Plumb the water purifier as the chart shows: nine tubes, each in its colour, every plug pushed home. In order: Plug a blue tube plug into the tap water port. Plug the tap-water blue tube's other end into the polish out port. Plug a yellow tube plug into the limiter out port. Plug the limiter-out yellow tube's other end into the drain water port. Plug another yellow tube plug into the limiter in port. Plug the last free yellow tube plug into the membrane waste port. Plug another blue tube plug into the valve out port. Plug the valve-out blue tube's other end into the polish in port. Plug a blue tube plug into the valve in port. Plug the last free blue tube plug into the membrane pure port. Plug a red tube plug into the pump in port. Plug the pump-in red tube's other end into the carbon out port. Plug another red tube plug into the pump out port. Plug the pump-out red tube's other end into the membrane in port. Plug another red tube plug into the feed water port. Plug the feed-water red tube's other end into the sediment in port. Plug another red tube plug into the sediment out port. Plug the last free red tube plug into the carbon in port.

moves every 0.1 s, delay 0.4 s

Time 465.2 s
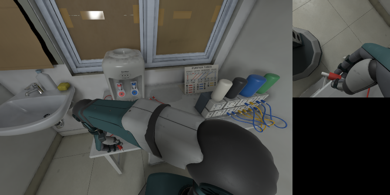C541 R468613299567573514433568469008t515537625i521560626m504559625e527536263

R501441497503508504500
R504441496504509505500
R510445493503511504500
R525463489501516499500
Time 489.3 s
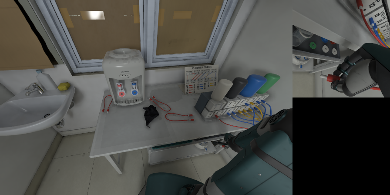C541 R636666320521597487556499583008t514534624i521557626m503556625e576539271

R495448508503515512500
R497456513506522514500
R499466518509527515500
R502479521510530515500
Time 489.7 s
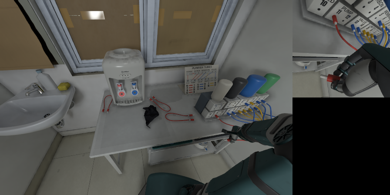C541 R632643319507599486563506577008t514534624i521557626m503556626e560533259

R506488523511531514500
R518493526512530511500
R530495528512528507500
R539498526512522503500
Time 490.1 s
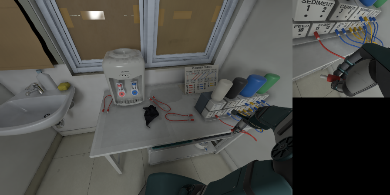C541 R630624325485599497581515556008t514534624i521557626m503556626e555532255

R544501523510516499500
R545503521509510497500
R544504520508507496500
R539505520507505496500
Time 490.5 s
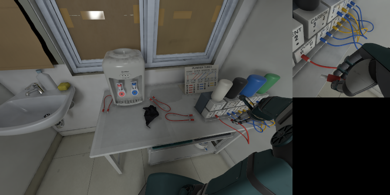C541 R636620337472593523595524520008t514534624i521557626m503556626e562534261

R533507520506504496500
R523510521504501497500
R513512521502499498500
R506511517501498499500
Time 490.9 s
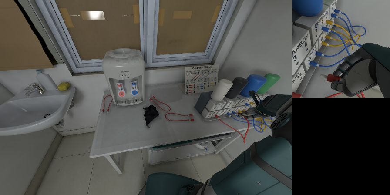C541 R655621347480590539598520505008t514534624i521557626m503556626e573538270

R503509512
R501505507t502515495i499489496m501495498
Rt502513496i499490496m501496498
hold
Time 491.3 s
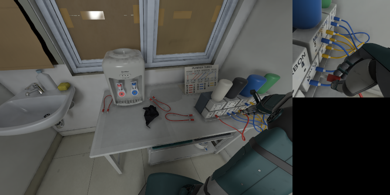C541 R665625357484588545599517503008t514534624i521557626m503556626e581543277

R500499500500499499500
R500500500i500490497
hold
hold
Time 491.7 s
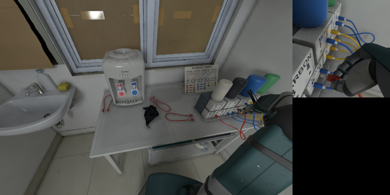C541 R666627360483588545599516504008t515534625i521557626m504556626e583545279

R499500503499500501500
R499500506498500503500
R499501508498499503500
R500502508498499502500t501514496
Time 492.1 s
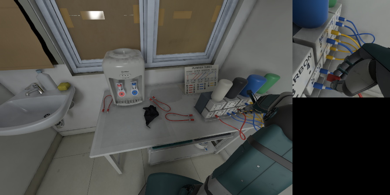C541 R666627360484588545599516505008t515534625i522557626m504556626e583545279

R500501507498499502500
R499501507498499503500
R499501506
R499500505
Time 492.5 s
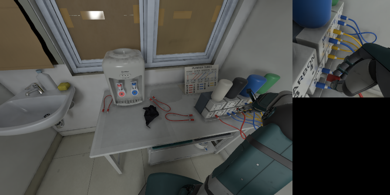C541 R665628362481588543598519505008t515534625i522557626m504556626e584546281

R499499505500499500500
R499499505
hold
Rt502515495i498490496m500495498
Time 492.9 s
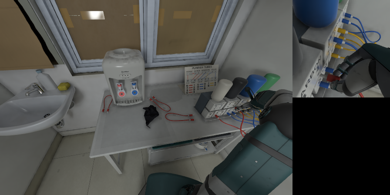C542 R665628365477589541597522506008t515533625i522557626m504556626e586548283

R499501502t502517495i498489496
Rt503519494i499487495m500494497
hold
R500500498503502499500
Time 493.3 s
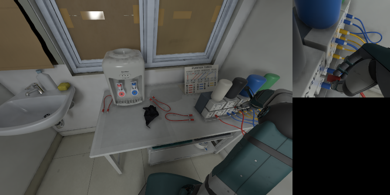C541 R665628366477589540597522507008t514534625i522557626m504556626e586548284

R500500495506504497500
R499499497505503498500
R499499501t502516495i498489496m501495498
R500501505t502514496i498491497
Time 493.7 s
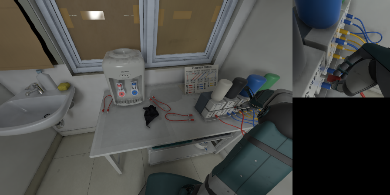C541 R665628366477589540597522507008t514534625i522557626m503556625e586548284

R500501505
hold
Ri500490496
Rt503517495i500489496m500494497
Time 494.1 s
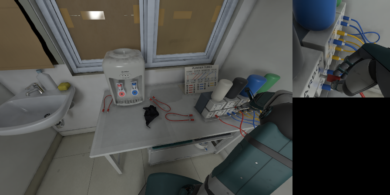C541 R665628366481587546598519504008t514534625i522557626m504556625e585547282

Rt503518494i499488495
Rt503522492i498486494m501492496
R499499501500499500500t504528489i498482492m501490495
R498499502t505529488i499481492
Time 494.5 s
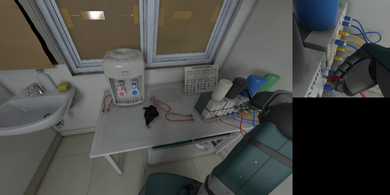C541 R665628367481586546598520504008t514533625i521557626m504556626e585547283

R497499505500499500500
R496499508500498500500
R496500509i493484493
R497500508
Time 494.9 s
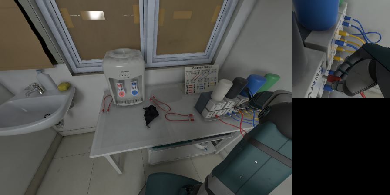C541 R665628367481587546598519504007t513534625i521556626m504556626e585547283

R496501509500499500500
R496501510500498500500
R496501509
hold
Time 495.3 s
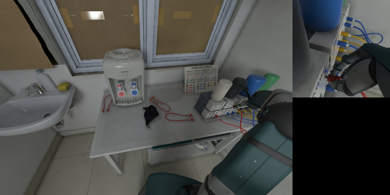C541 R664627369480587546598519506005t513535624i528553625m504556626e585548284

R496501508
hold
hold
R495502508
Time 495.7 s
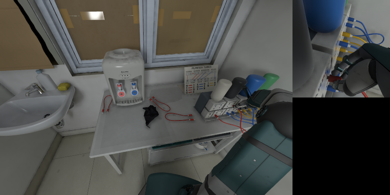C541 R664627370480587545598520506005t512536624i526555626m503557626e585548285

R494502507
R494503507
hold
R495502505
R494501505
R494500505
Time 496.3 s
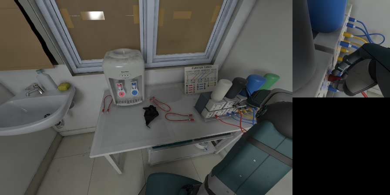C541 R663627370480587546598519506006t513536624i526555626m503557626e585548284

R495499506
R496498506
R497498506
hold
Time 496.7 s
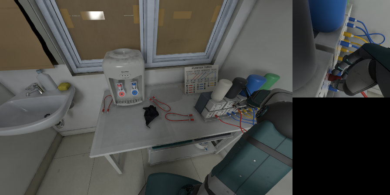C541 R663627370480586546598520506005t513537624i526556626m503558626e585548284

R498499506
R498500506
R498501506
R497501506
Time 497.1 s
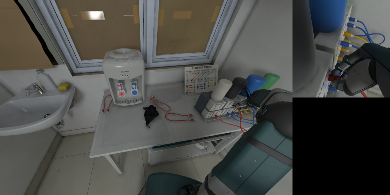C541 R663627370479587546598520506005t513537624i526556626m503558626e585548284

hold
hold
R498501502500500500500
R500501498
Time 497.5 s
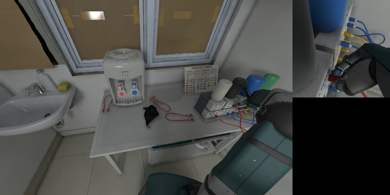C541 R663627371480587546598520507005t513536624i526556626m503558626e585548285

R500501498500500500500
hold
R500501499
hold
R500501499t504526489
Rt503518493i494488494m501494496
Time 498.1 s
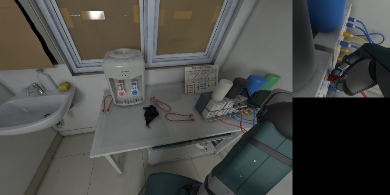C541 R664627370480586546598519506005t514536624i526556626m504557626e585548284

R500500498t502502498i495501498m501503498
R501494497500500500500t501491500i496510500m500510500
R503486495t501490500i499511500m500510500
R502476490500501500500t500490500i499510500m500508500
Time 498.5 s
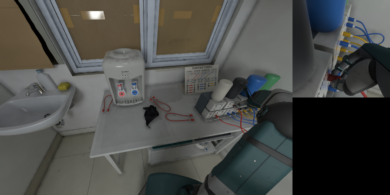C541 R664627370480586546598519506006t514536624i526556626m504557626e585548284

R500470482500502500500t500496501i499504500m500503500
R498466473500503500500t500499500
R497466468500504500500
R497471471500504501500m500499500
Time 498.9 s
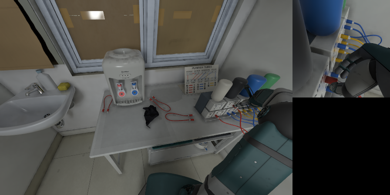C541 R664623368481587546598519505024t515528624i522566626m504567626e584547283

R498478478499503501500
R499489488
R500497495
R501500499500500500500
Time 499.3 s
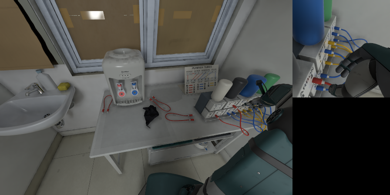C541 R663609357483586548598519500028t515526624i521568626m504568626e578541275

hold
hold
Rt500496501i500505501m500497498
Rt500485502i498517502m501484486
